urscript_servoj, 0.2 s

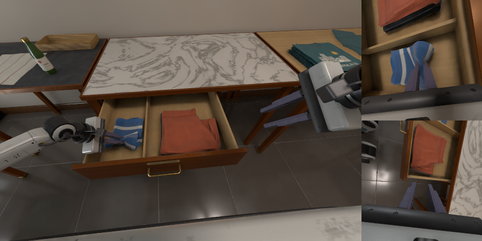R joints 68 89 -53 140 -91 77 -40, 376 -283 325, 41 18 -90, 91 1 42, 34. L joints 42 59 -65 102 -115 51 -52, 493 245 73, 34 -31 -89, -94 -2 -35, 12. Torso joints 319. Base. Head -5 52. Camera 145 -7 636, 61 -5 -79, -9 -100 0
servoj([1.1946, 1.5455, -0.9287, 2.4480, -1.5941, 1.3436, -0.6967]) # right
rq_move(187) # right
servoj([0.7300, 1.0354, -1.1315, 1.7825, -2.0126, 0.8868, -0.9151]) # left
rq_move(231) # left
set_torso([0.319])
set_base([0.000, 0.000, 0.0000])
set_head([-0.0885, 0.9059])

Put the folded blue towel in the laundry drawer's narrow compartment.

servoj([0.7397, 1.0211, -1.1385, 1.7547, -1.9623, 0.9298, -0.9387]) # left
rq_move(241) # left
set_head([-0.0900, 0.9059])
